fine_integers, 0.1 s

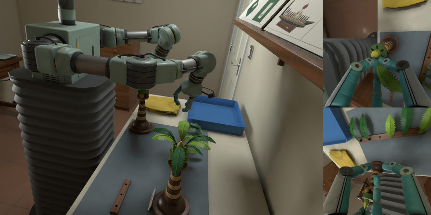R 544 25 226, -22 29 -93, -66 -75 -8, 29, tips 0 -23 146, 20 11 147, -20 11 146. L 356 105 294, -37 16 -92, 83 50 -25, 4, tips 0 12 146, 5 -3 145, -11 -7 145. Base. Camera 571 -909 648, -12 89 -43, 98 18 10
54378,2523,22615,-27243,9978,4606,2946,0,-2265,14644,1965,1122,14650,-1987,1139,14642,35620,10510,29350,-13972,-23483,759,433,0,1234,14576,451,-291,14544,-1080,-685,14550,0,0,0

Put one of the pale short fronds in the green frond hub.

54377,2537,22609,-27246,9980,4604,2914,0,-2233,14604,1986,1101,14631,-1981,1208,14638,35602,10564,28984,-13937,-23499,822,44,0,1124,14545,300,-127,14437,-929,-566,14503,-5,-7,0
